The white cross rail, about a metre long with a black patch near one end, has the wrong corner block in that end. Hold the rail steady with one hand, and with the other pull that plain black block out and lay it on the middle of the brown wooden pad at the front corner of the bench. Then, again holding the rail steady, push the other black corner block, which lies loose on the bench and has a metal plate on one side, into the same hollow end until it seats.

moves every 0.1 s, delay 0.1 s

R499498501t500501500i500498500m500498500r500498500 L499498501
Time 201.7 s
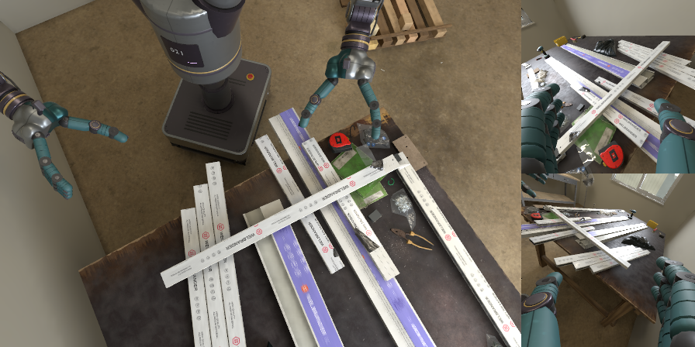C576 R372721316575537446457466417202t500381732i537616735m500616735r463616735e305591420 L564726350486544411408527528202t500620732i537383734m500383734r463383734e569577438

Rt500493496i500496500m500496500r500496500
Rt500514505i500483505m500485505r500483505
Rt500525509i500483505m500484505r500483505
Rt500525509i500483504m500485504r500483504
Rt500520506i500483503r500483503
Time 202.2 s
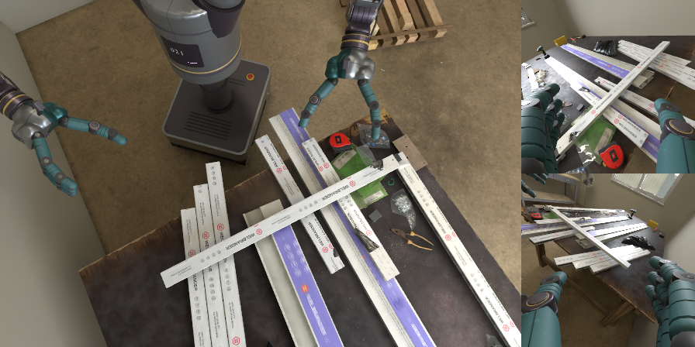C576 R371721316575537446457466417179t500395737i537600739m500602739r463600739e305591420 L564726350486544411408527528202t500620732i537383734m500383734r463383734e569576438

Rt500513503i500483503m500494500r500483503
Rt500510502i500483502m500494500r500483502
Rt500509501i500483502m500494500r500483502
Rt500508500i500483501m500494500r500483501
Rt500507500i500483501m500494500r500483501
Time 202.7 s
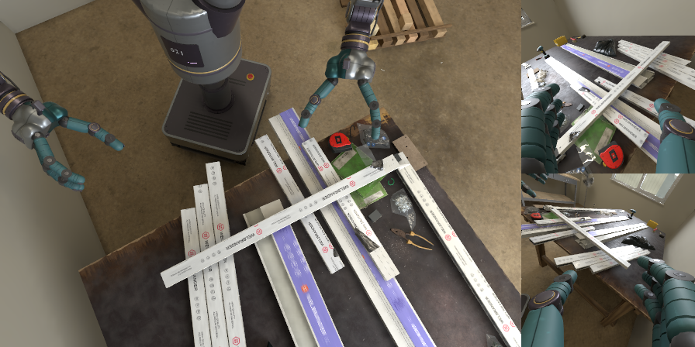C576 R371721316575537446457466417150t500413742i537575742m500591740r463575742e305591420 L564726350486544411408527528202t500620732i537383734m500383734r463383734e569576438

Rt500507500i500483500m500494500r500483500
Rt500508499i500483499m500494499r500483499
Rt500509500i500483499m500495500r500483499
Rt500510499i500483498m500495499r500483498
Rt500511498i500483497m500495499r500483497
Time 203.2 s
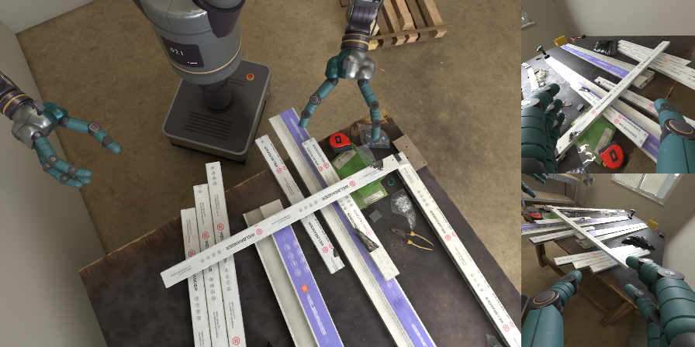C576 R371721316575537446457466417130t500424741i537549742m500582739r463549742e305591420 L564726350486544411408527528202t500620732i537383734m500383734r463383734e569576438

R499497503t500510498i500484497m500495499r500484497
Rt500510498i500484496m500495499r500484496
Rt500511497i500484496m500495499r500484496
Rt500511497i500484495m500495499r500484495
Rt500511497i500484495m500495499r500484495
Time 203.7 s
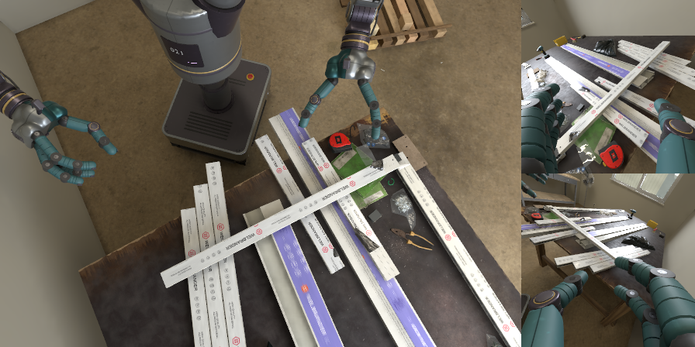C576 R371721317575537446457466417103t500442737i537522736m500573737r463522736e305591420 L564726350486544411408527528202t500620732i537383734m500383734r463383734e569576438

Rt500510496i500485494m500495498r500485494 Lt500505496i500500498m500500498r500500498
Rt500510496i500485494m500495499r500485494 Lt500500499i500507502m500510503r500510503
Rt500508496i500485493m500495498r500485493 Lt500475509i500508502m500517505r500517505
Ri500487494r500486493 Lt500475509i500510503m500517505r500517505
Ri500491494r500486492 Lt500475508m500517504r500517504
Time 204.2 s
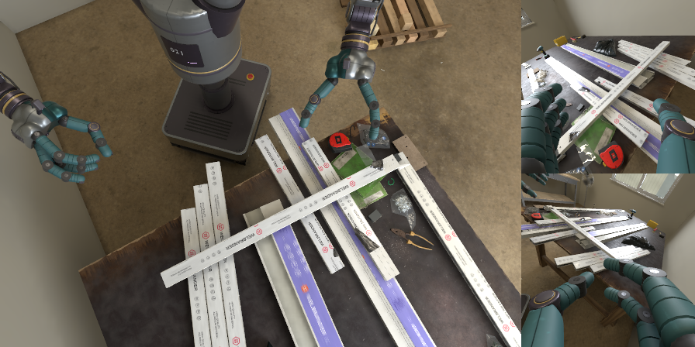C576 R371721317575537446457466417084t500455733i537501727m500566735r463501727e305591420 L564726350486544411408527528188t500611735i537390736m500395738r463395738e569576438

Ri500494495r500486492 Lt500477506i500506501m500517504r500517504
Ri500496496r500487491 Lt500480504i500505500m500517503r500517503
Ri500496496r500487491 Lt500483503i500505500m500517502r500517502
Ri500497496r500488490 Lt500488501i500505500m500517502r500517502
Ri500497496r500489491 Lt500490500i500505500m500517501r500517501
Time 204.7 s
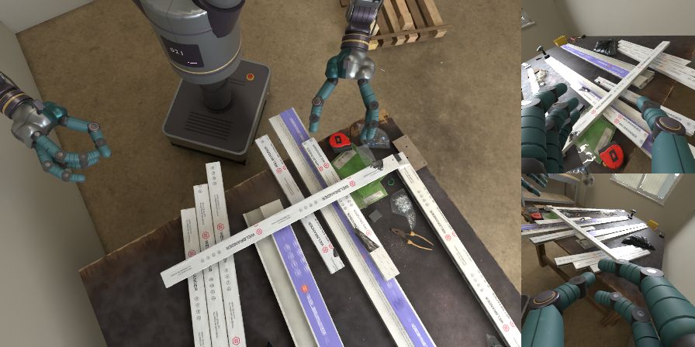C576 R371721317575537446457466417081t500456732i537491719m500565735r463478713e305591420 L564726350486544411408527528128t500579743i537400737m500423743r463423743e569576438

Ri500497496r500493492 Lt500492500i500506500m500517501r500517501
Ri500497496r500495494 Lt500492499i500506500m500517500r500517500
Ri500498496r500497495 Lt500492499i500506500m500514499r500517499
Ri500498497r500497495 Lt500491499i500505500m500510499r500517499
Rr500498495 Lt500490498i500505499m500507498r500517498
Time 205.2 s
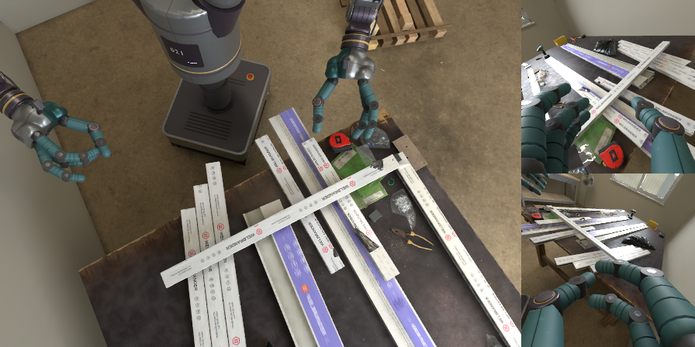C576 R371721317575537446457466417081t500456732i537487714m500565735r463470703e305591420 L564726350486544411408527528095t500569742i537408737m500445743r463446743e569576438

Rr500498495 L499497502t500490497i500505499m500506498r500517497
Rr500498495 L499496503t500490497i500505499m500505498r500517497
Rr500498495 Lt500490497i500506499m500505498r500516496
Rr500498495 Lt500489496i500506499m500505498r500516496
Rr500499495 Lt500489496i500506499m500505498r500516495
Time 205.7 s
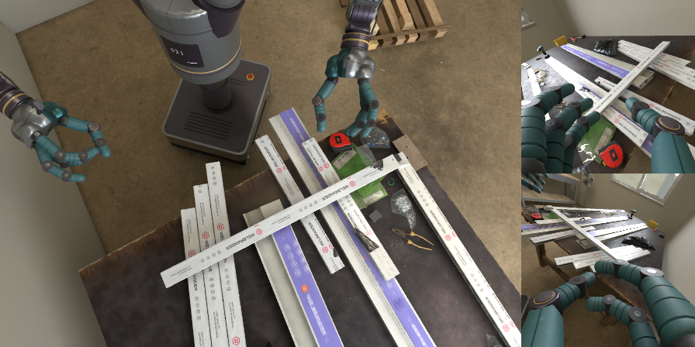C576 R371721317575537446457466417081t500456732i537487713m500565735r463467696e305591420 L564725350486544411408527528072t500554738i537417736m500454740r463472738e568576439

Rr500499495 Lt500489496m500505498r500516495
R499500501r500499495 L499499501t500490496i500503500m500505498r500515494
R499504501r500499495e500507499 L499503501m500504498r500515494e501506499
R499510502r500499495e500514499 L499510501t500496498i500501500m500504497r500515493e500513499
R500517502r500499495e500520499 L499517501m500503498r500514493e500520500
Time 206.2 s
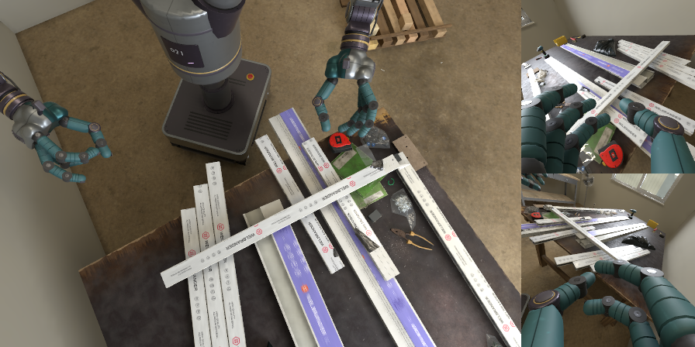C576 R371723317575538446457466416081t500456732i537487713m500565735r463465687e305593420 L564728350486544411408527528049t500539732i537422735m500462736r463498729e568578438

R500522501r500499495e499525498 L500522501r500514492e503525500
R500525501r500499495e498528497 L500524502r500514492e505528499
R499524501r500499495e498527497 L500523502r500513492e504526498
R499521501r500500495e499524498 L499520501r500513491e502523499
R499517501r500500495e500521500 L499517501r500512491e500520499
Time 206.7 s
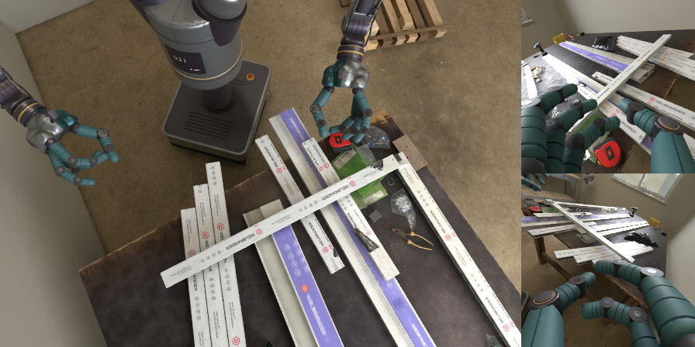C576 R371736317575537446457466417081t500456732i537487713m500565735r463464679e305606419 L564741350486544411408527528047t500539732i537422735m500463735r463519717e570592438

R499516502r500500495e500520500 L499517501r500509492e499519499
R499517502r500500495e501520499 L500517501r500506494e499520499
R500520501r500500495e500522498 L499519501r500503495e501522499
R500519501r500500495e500522498 L499518501r500502495e500521500
R499518501r500500495e500522499 L499518501r500502496e500521500
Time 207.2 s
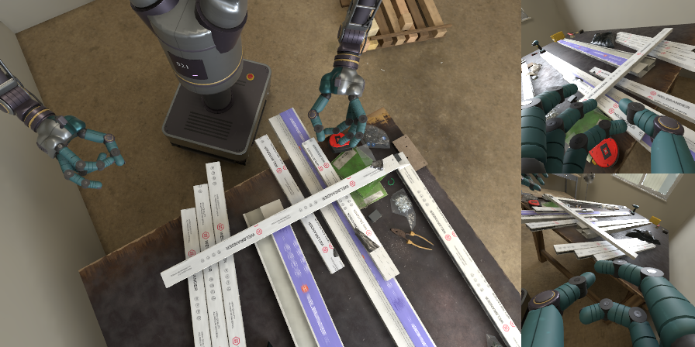C576 R372746317575537446457466417081t500456732i537487713m500565735r463464671e305615419 L564751350486544411408527528047t500539732i537422735m500463735r463528707e570600438

R499518501r500500495e500521499 L500518502r500502495e500521499
R499517501r500500495e500521499 L500517502r500502495e499520499
R499512501r500500495e502517501 L500512501r500502495e495515500
R499505502r500501495e502510501 L499505501r500502495e495508500
R500500502r500501495 Lr500502495
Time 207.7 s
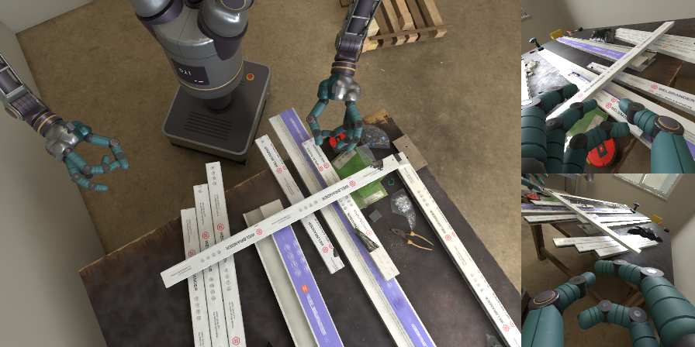C576 R371755317575537446457466417081t500456732i537487713m500565735r463464664e305625420 L564760350486544411408527528047t500539732i537422735m500463735r463531699e569610439

R500498501r500501495 Lr500502495
Rr500501495 Lr500502495
Lr500501495
Lr500501495
R507499500500499501500 L508498502501501500500r500501495
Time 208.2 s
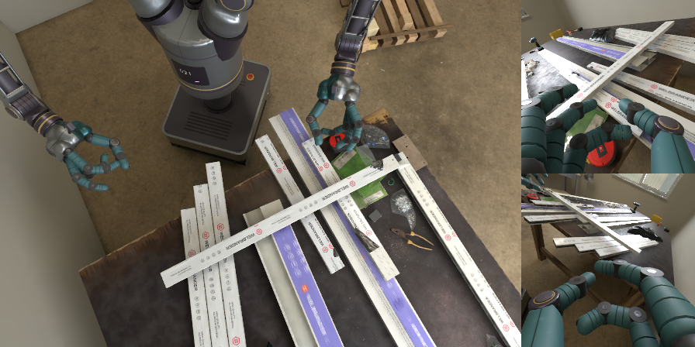C576 R371755317575537446457466417081t500456732i537487713m500565735r463465656e305625420 L564760350486544411408527528047t500539732i537422735m500463735r463534691e568610439

R518498497500498502500 L519497503502503501500r500501495
R531497494501496504500 L530497504504506502500r500501495
R540496492501494505500 L537497505505507502500r500501495
R547495490501493507500 L541497505506507501500r500501495
R550495490501493507500 L541497505506506501500r500501495
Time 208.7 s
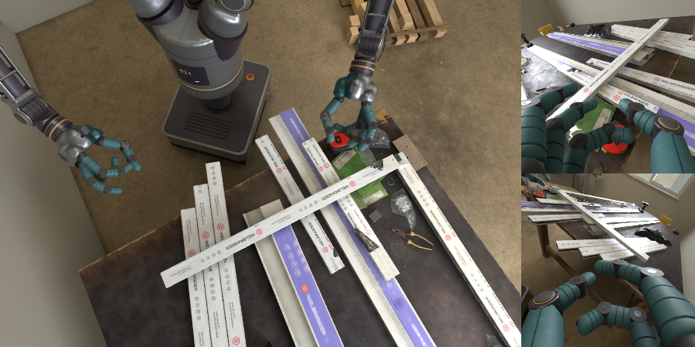C576 R389755313577543453467464413081t500456732i537487713m500565735r463465656e313622414 L579759353476550417410521539047t500539732i537422735m500463735r463536683e568610438

R552495490502493507500 L541496504505506501500r500501495
R551495490502493507500 L541496505505506501500r500500495
R552494489501493507500e536490480 L540496504505506501500r500500495e511514497
R551495490501494507500e538490480 L540497504505506501500r500500495
R552495490501494507500 L540497504505505501500r500500495
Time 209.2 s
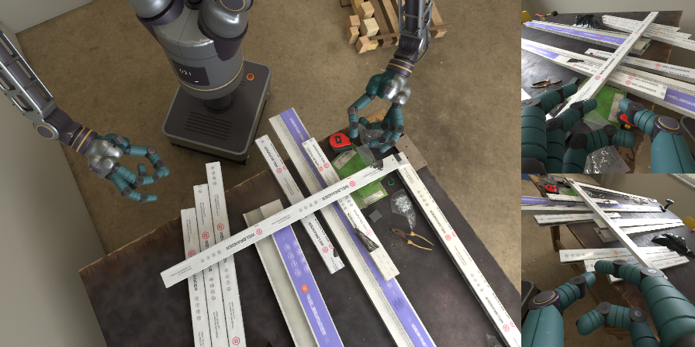C576 R417754308577554465484464408081t500456732i537487713m500565735r463465656e331617404 L601759355463557427416513553047t500539732i537422735m500463735r463536675e572616436

R551495490501493507500 L540496504504505501500r500500495
R551495490501493507500 L540497504504506501500r500500495
R552494490500493507500 L540497504505506501500r500500495
R553494490500493507500 L539498502505506501500r500500495
R552495490501494507500e555497483 L539499499504506500500r500500495e520539492
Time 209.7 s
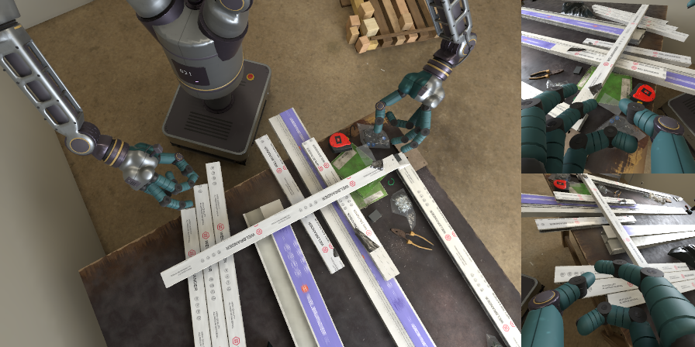C576 R446752303573564477502465406081t500456732i537487713m500565735r463465656e354614395 L623758358452563439423503564047t500539732i537422735m500463735r463536667e581631431

R552495489501494507500e557498485 L537504493503507500500r500499495
R553495490501493507500e558502486 L535509487503507499500r500499495
R552495489500494507500e558504489 L529513480502507498500r500499495
R552495490500494506500e558507490 L525515475501506497500r500499495
R553494490500494506500 L519514477500505497500r500499496
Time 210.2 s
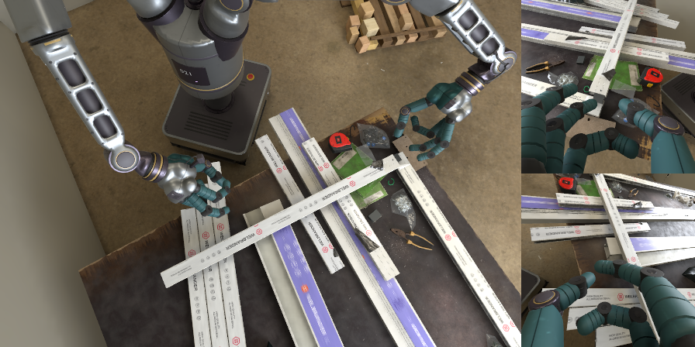C576 R471752299567573488517469406081t500456732i537487713m500565735r463465656e378614390 L639763353445567451433498574047t500539732i537422735m500463735r463535660e589652425

R552495490500493506500 L514511481500504497500
R552496490500493507500 L507506489
R552496490500494507500 L501500495r500500499
R554494491500494506500 L499497500
R553495490499494505500e553534494
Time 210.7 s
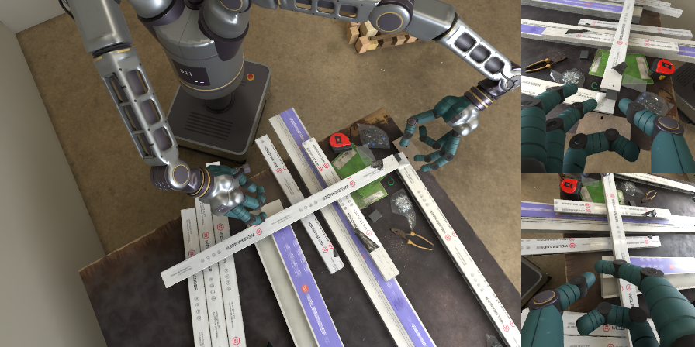C576 R499750294558581499534475409081t500456732i537487713m500565735r463465656e408623386 L645768346444570455437499577047t500539732i537422735m500463735r463535656e592672419

R550499490499495505500
R547504490499495505500 L499498501
R538513490499496503500
R524526490
R510533491499500499500
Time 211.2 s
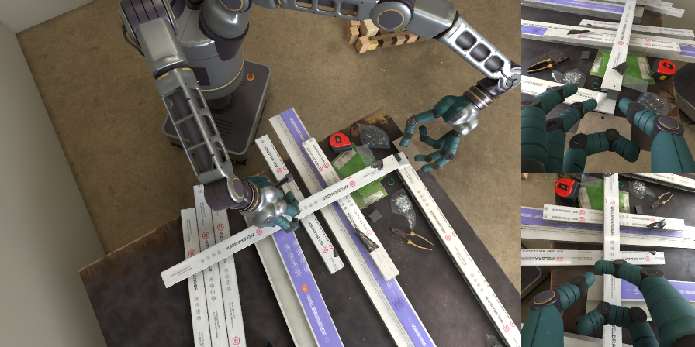C576 R524756288548587507546481413081t500456732i537487713m500565735r463465656e434651381 L646768346445569454436500577047t500539732i537422735m500463735r463535656e592670419

R503528493 L497497501
R500518496498501497500
R499507499 L498498501
L499498502
hold
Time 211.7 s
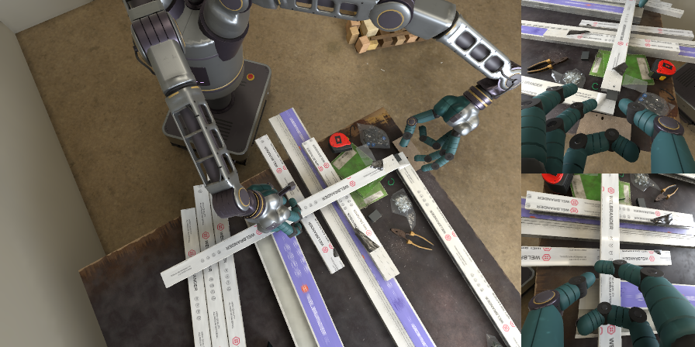C576 R526765286550586506545479413081t500456732i537487713m500565735r463465656e435658378 L645768346444569454436500577047t500539732i537422735m500463735r463535656e592670419

hold
hold
hold
R498497501 L497497501
hold
L498497501
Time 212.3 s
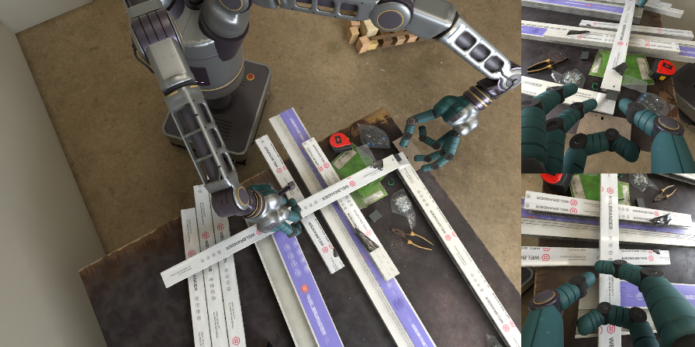C576 R525765286550586505545479413081t500456732i537487713m500565735r463465656e434657378 L645768346444569454436500577047t500539732i537422735m500463735r463535656e592670419

R499497502
hold
R499498502
R499505503
R499513504
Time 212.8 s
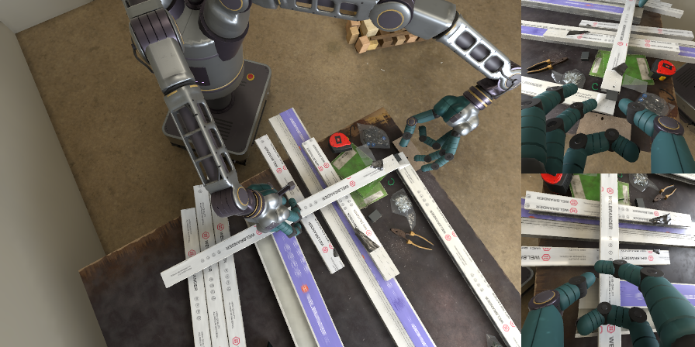C576 R525766286550586505545479413081t500456732i537487713m500565735r463465656e434657378 L645768346444569454436500577047t500539732i537422735m500463735r463535656e592670419

R499517504
R499516502
R499515501
R499514500
R500511499
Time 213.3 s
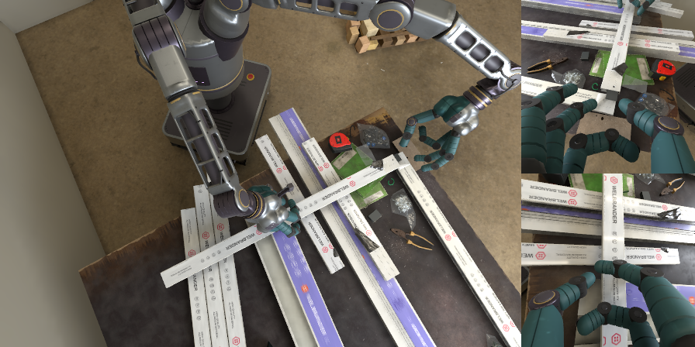C576 R526775287551586506545479413080t500457731i537487713m500565735r463465656e435662377 L645768346444569454436500577047t500539732i537422735m500463735r463535656e592670419

R498512498
R497512498499500501500t500499501
R497511498t500498502
Rt500497503
Rt500496503
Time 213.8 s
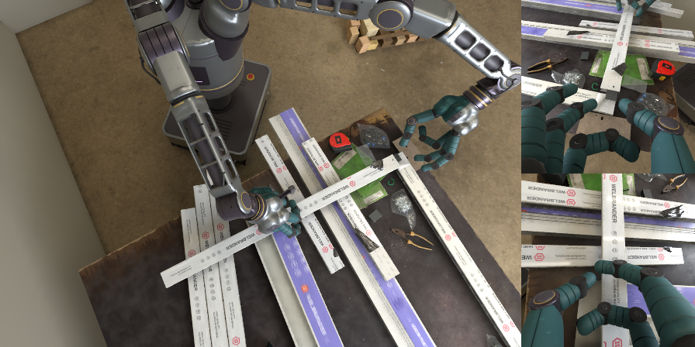C576 R526776287550586507545482412079t500458731i537487713m500565735r463465656e436667376 L645768346444569454436500577047t500539732i537422735m500463735r463535656e592670419

Rm500489500
Rt500513501m500487500
Rt500512502m500487500
Rm500492500
Rt500505501m500491500
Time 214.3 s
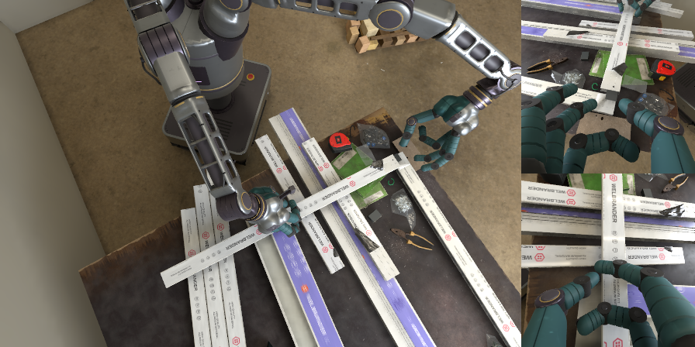C576 R527776287550586507544482412057t500469733i537487713m500554735r463465656e436667376 L645768346444569454436500577047t500539732i537422735m500463735r463535656e592670419

Rt500504501m500488500
Rm500487499
Rm500486498
Rm500486497
hold
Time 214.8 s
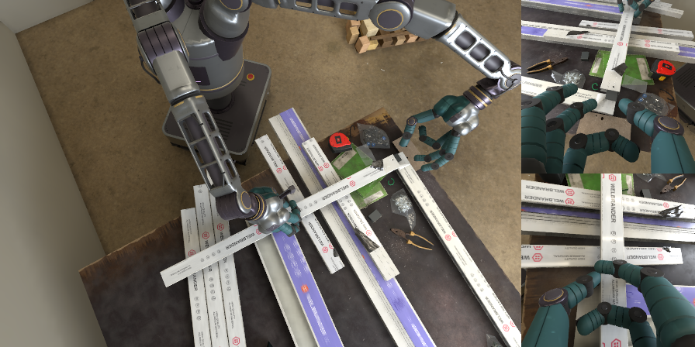C576 R527776286550586506544481412053t500469734i537487713m500550735r463465656e435666376 L645768346444569454436500577047t500539732i537422735m500463735r463535656e592670419

hold
L493503498500503499500
L488508495500506499500
L485511492501508499500
R495509499m500488498 L486511493501508499500
Rm500488498 L487510495500506499500
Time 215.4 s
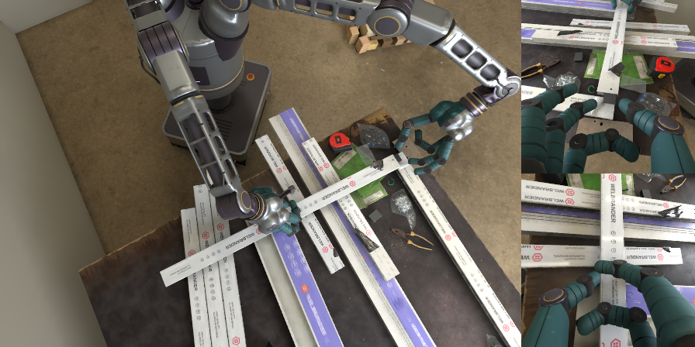C576 R527776286550586506544481413053t500469734i537487713m500550735r463465656e435666377 L640773343441570461445500583047t500539732i537422735m500463735r463535656e591675414

Rm500489498 L491509497500503499500
L494508498500502500500
R496509500 L495508498500502500500
L496505500500502500500
Rm500490498 L498500501
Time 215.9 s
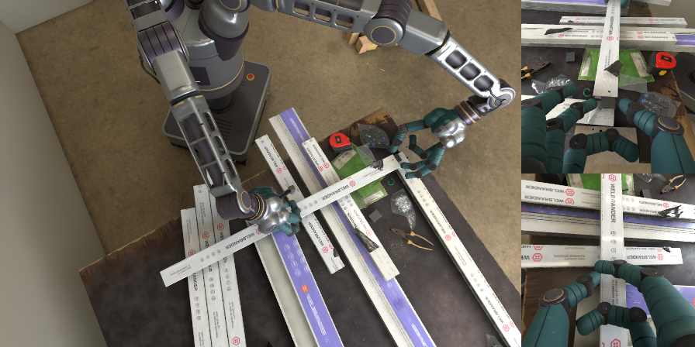C576 R527776286550586506544481412053t500469734i537487713m500550735r463465656e435666377 L637778342439571463449500586047t500539732i537422735m500463735r463535656e591678412

hold
R495509500
L498498501
hold
Lt500490500m500509500
hold
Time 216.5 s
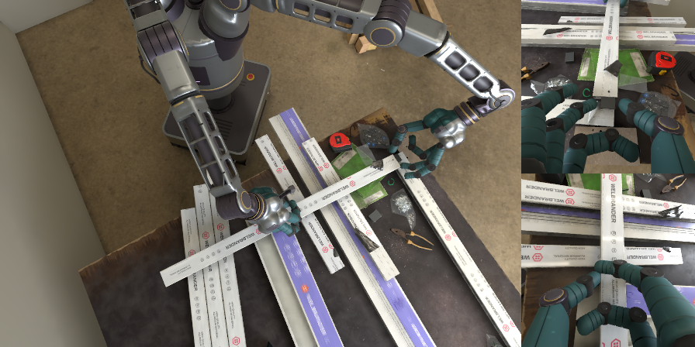C576 R527776287550586506544481413053t500470734i537487713m500550735r463465656e435666377 L637778342439571464449500586047t500539732i537422735m500463735r463535656e591679412

Lm500509500
Lm500508500
Lt500498500
Rm500489498 Lt500497500m500510499
Lt500495499m500513497
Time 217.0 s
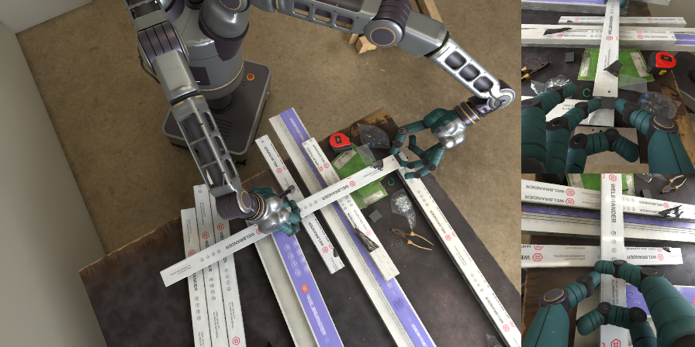C576 R527776287550586506544481413053t500470734i537487713m500550735r463465656e435666377 L637778342439571464449500586028t500530733i537422735m500474736r463535656e591679412

Rm500488498 Lt500493498m500514495
Rm500488498 Lt500492497
Rm500488498 Lt500490496
Rm500488498 Lt500488495
Rm500488498
Rm500487498
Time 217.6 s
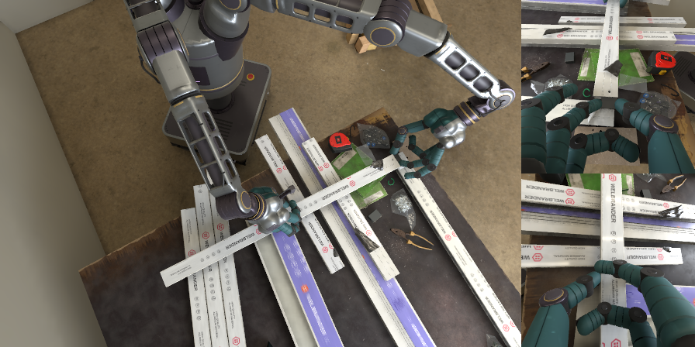C576 R527776287550586506544481413053t500470734i537487713m500550735r463465656e435666377 L637778342439571464449500586026t500529732i537422735m500474736r463535656e591679412

Rm500487498
Rm500487498
Rm500487498 L499499501
Rm500487498
Rm500487498
Rm500487498
Rm500488498
Rm500488498
Rm500488498 L501499503500499500500
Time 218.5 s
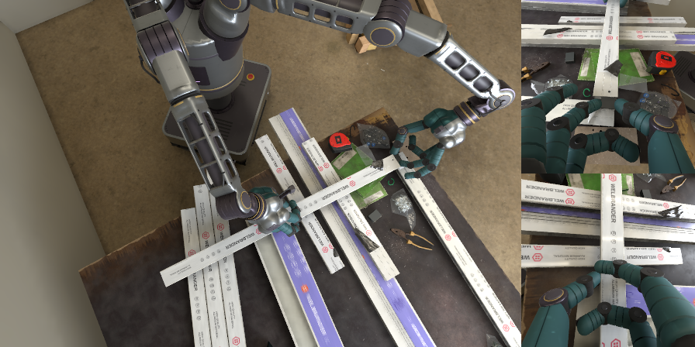C576 R527776287550586506544481413053t500470734i537487713m500550735r463465656e435666377 L637778342439571464449500586026t500529731i537422735m500474736r463535656e591679412

Rm500488498 L505498505501497499500
Rm500488498 L509497507501495499500
Rm500488498 L509497507501494499500
Rm500488498 L507497507500494500500
Rm500488498 L507496506500495499500
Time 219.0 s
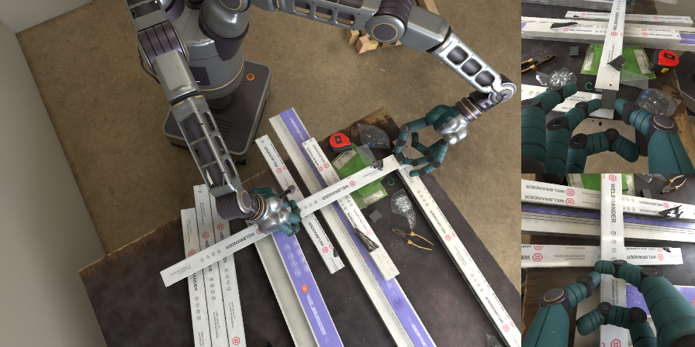C576 R527776287550586506544481413053t500470734i537487713m500550735r463465656e435666377 L642777344443571459442500581026t500528731i537422735m500474736r463535656e592676415

Rm500488498 L508497507501494499500
Rm500488498 L510496507502493498500
Rm500488498 L514495510502491497500
Rm500488498 L519494512503489496500
Rm500488498 L522494515504488495500
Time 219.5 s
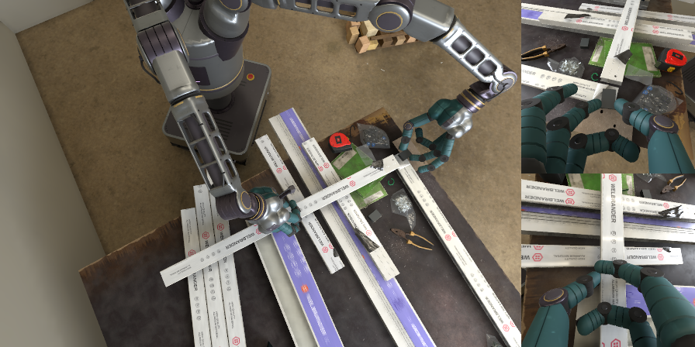C576 R527776287550586507544481413053t500470734i537487713m500550735r463465656e435666377 L649777349452575454430500572026t500528731i537422735m500474736r463535656e591667418

Rm500488498 L522495514504488495500
Rm500488498 L518499511504490496500
Rm500488498 L512505508503493497500
Rm500488498 L505511504
Rm500488498 L502514502501499499500
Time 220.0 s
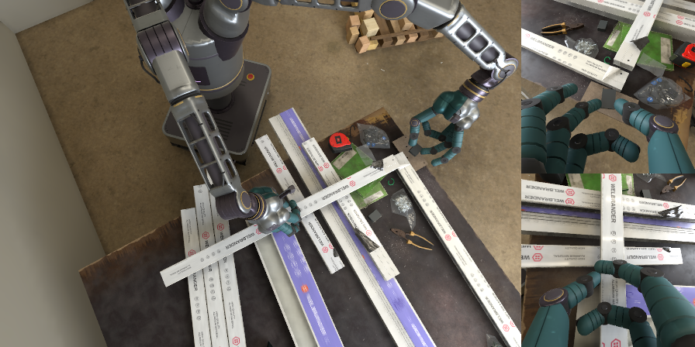C576 R527776287550586506544481413053t500470734i537487713m500550735r463465656e435666377 L658778353463580452420500561026t500528731i537422735m500474736r463535656e590661420

Rm500488498 L500515501
Rm500488498 L499514500
Rm500488498 L499509500
Rm500488498
Rm500488498 L499503501500499499500t500501502m500506498
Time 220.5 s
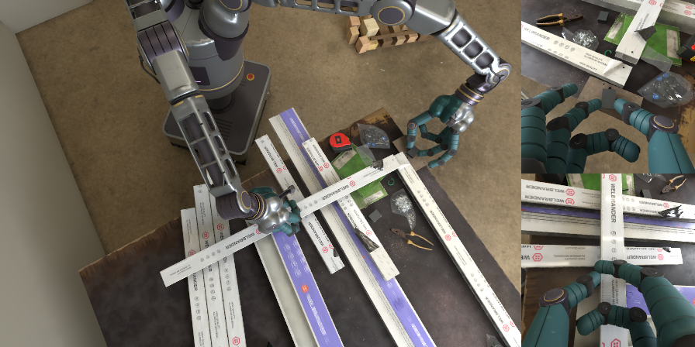C576 R527776287550586506544480413053t500470734i537487713m500550735r463465656e435666377 L658784353463580452420499560026t500528731i537422735m500474736r463535656e591666419

R496509499m500488498 Lm500508497
Rm500488498 Lt500501503m500511496
Rm500488498 Lt500500502m500513495
Rm500488498 Lt500499501m500515495
Rm500488498 Lt500497499m500515495
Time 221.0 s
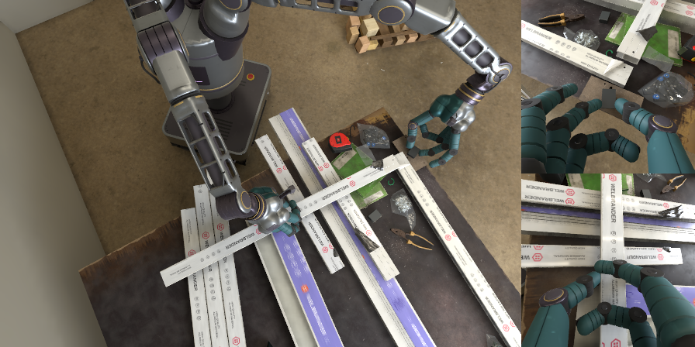C576 R527776286550586506544481413053t500470734i537487713m500550735r463465656e435666376 L659784353464580452420500560027t500530733i537422735m500474735r463535656e591666419

Rm500488498 Lt500496498m500493499
Rm500488498 Lt500495497
Rm500488498 Lt500495496
Rm500488498 Lt500496496m500492499
Rm500488498 Lt500497497m500490500
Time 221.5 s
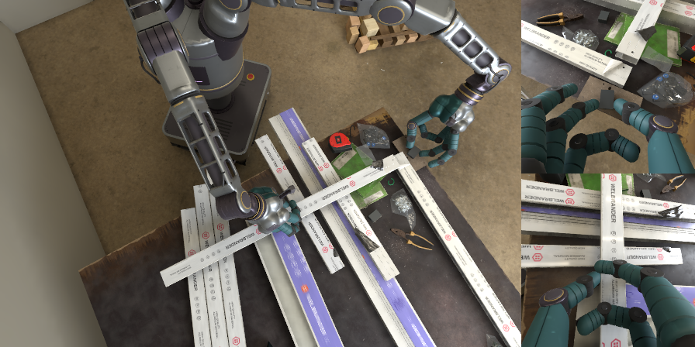C576 R527776286550586506544481413053t500469734i537487713m500550735r463465656e435666376 L658784354464580452420499560031t500527730i537422735m500468734r463535656e591666419

Rm500488498 Lt500499500m500493501
Rm500488498 L499501501t500503504m500492503
Rm500488498 Lt500505506m500495503
Rm500488498 Lm500497503
Rm500488498 Lt500508506m500501502
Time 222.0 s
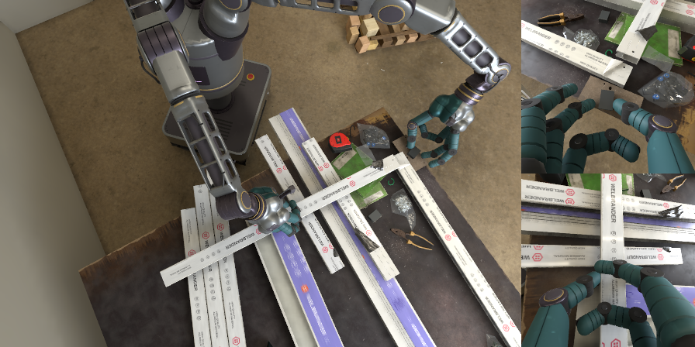C576 R527776286550586506544481413053t500469734i537487713m500550735r463465656e435666376 L659784354464580452420500560040t500526732i537422735m500457737r463535656e591665419

Rm500488498 Lt500510505m500503500
Rm500488498 Lt500511503m500503499
Rm500488498 Lt500512500m500502498
Rm500488498 L495502501t500511498
Rm500488498 L494493503t500509497e500494504
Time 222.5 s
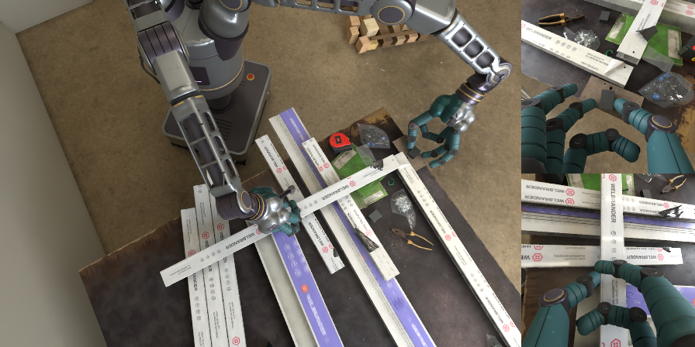C576 R527776286550586506544481413053t500469734i537487713m500550735r463465656e435666376 L659784353464580452420500560040t500529733i537422735m500461736r463535656e591665419

Rm500488498 L494480504t500505496
Rm500488498 L495463500t500497498
Rm500488498 L493456493t500494501m500498500
Rm500488498 L488459482500502501500t500494502m500498499
R495509499m500488498 L482468471500504501500t500495502
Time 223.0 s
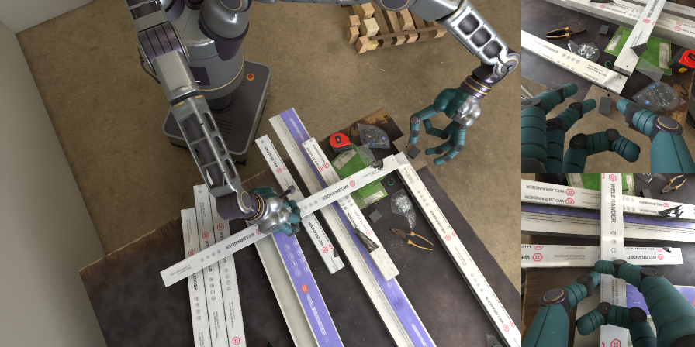C576 R527776286550586507544481413053t500469734i537487713m500550735r463465656e435667376 L656770352465580451419501559044t500533731i537422735m500460735r463535656e588653420

Rm500488498 L477482461499505502500e495504484
Rm500488498 L474492456499506502500m500499500e497512482
Rm500488498 L474497456499506502500e497517480
Rm500488498 L473497455498505502500e495517476
Rm500488498 L473498456498505502500e491518472
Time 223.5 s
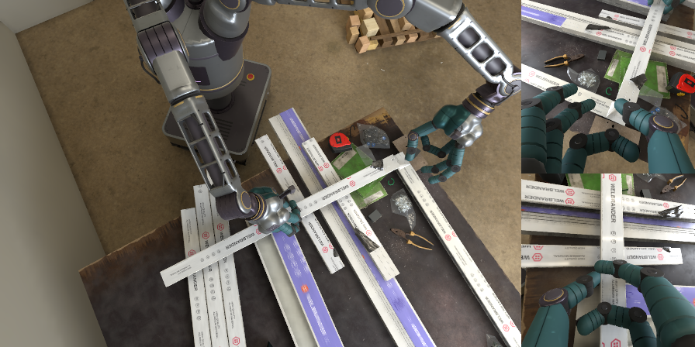C576 R527776286550586506544481413053t500469734i537487713m500550735r463465656e435666377 L643763328458578454426499567041t500529732i537422735m500459735r463535656e583652409

R496509500m500488498 L473497456498505501500
Rm500488498 L473496456498506501500
Rm500488498 L473497457498505501500
Rm500488498 L474497456498505501500
Rm500488498 L473498457498505501500
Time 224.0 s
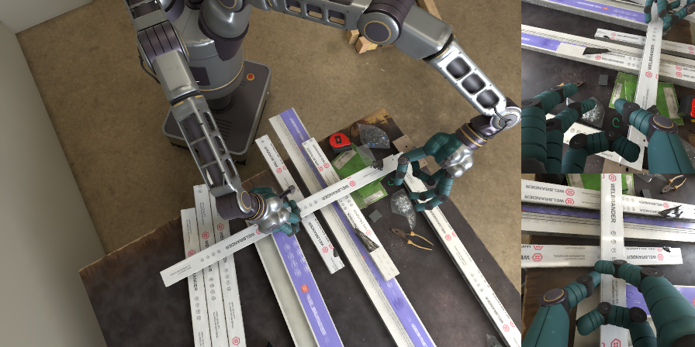C576 R527776286550586506544481413053t500469734i537487713m500550735r463465656e435666377 L629762304451576458433499575041t500529732i537422735m500459735r463535656e578660395

Rm500488498 L472501458498505501500
R495509499m500489498 L471507463497504501500
Rm500489498 L473517475498502501500
Rm500489498 L477524487
R496509500m500489498 L483522495
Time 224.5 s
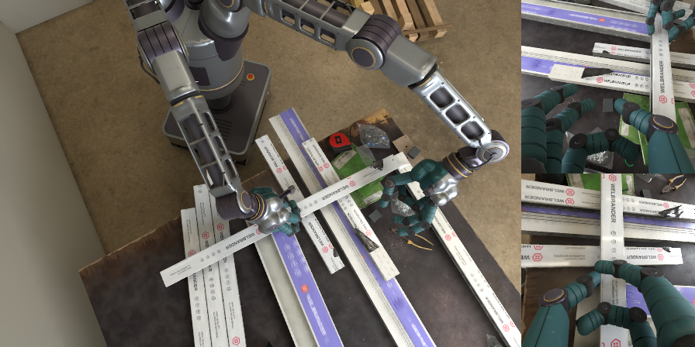C576 R527776286550586507544481413053t500469734i537487713m500550735r463465656e435666377 L616768288448575460439499579041t500529732i537422735m500459735r463535656e574669386

Rm500489498 L489515499
Rm500488498 L495506501
Rm500488498 L498500501
Rm500488498
R495509499m500489498 L499498501
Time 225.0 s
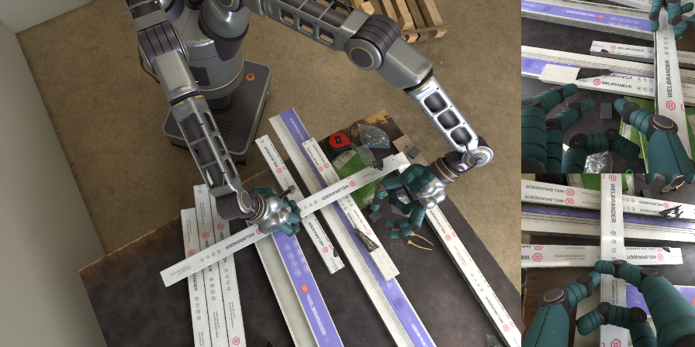C576 R527776286550586506544481413053t500469734i537487713m500550735r463465656e435666377 L612774286448575459438500579041t500529732i537422735m500459735r463535656e573667384

Rm500489498 L499501501
Rm500489498 L500508502499501500500
Rm500489498 L500515503499502500500
Rm500488498 L501518503
Rm500488498 L500516502
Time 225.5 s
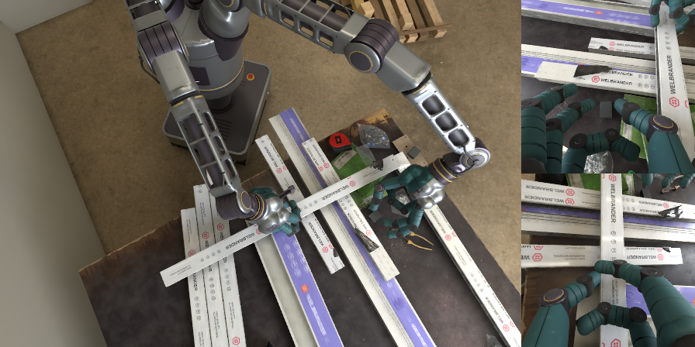C576 R527776286550586506544481413053t500469734i537487713m500550735r463465656e435666377 L612778287447574459440500580041t500529732i537422735m500459735r463535656e574671384

Rm500489498 L500513502500500500500
Rm500489498 L499511501
Rm500489498 L499509501
Rm500489498 L500507501
Rm500489498 L501504499
